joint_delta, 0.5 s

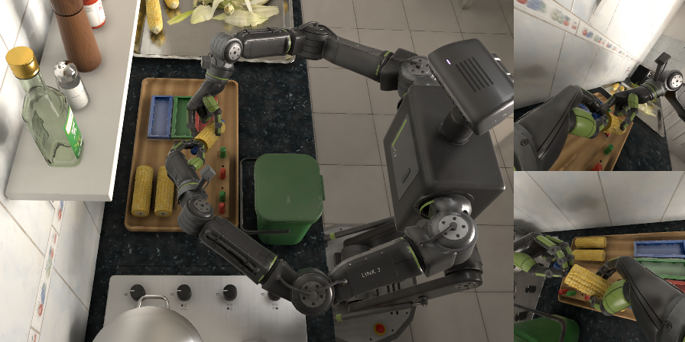R joints 74 37 -56 78 91 -76 62, 574 -110 158, -32 73 -60, 88 -1 -48, 38, tips 15 26 124, 23 79 125, 4 79 125, -10 43 56, -22 42 51. L joints 73 22 -62 61 126 -50 7, 601 -40 194, -38 -83 -41, -88 47 -13, 0, tips 21 -41 122, 22 -53 122, 6 -59 123, -10 -43 56, -22 -42 51. Torso joints 435. Base. Camera 520 642 1227, -6 -51 -86, -100 -1 7

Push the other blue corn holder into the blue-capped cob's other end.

R501497503501503505497485t502529489i499483497m501485496r500500500l500500500 L512512505501497487509500t490485494i500504499m500509497r500500500l501501501 B500500500
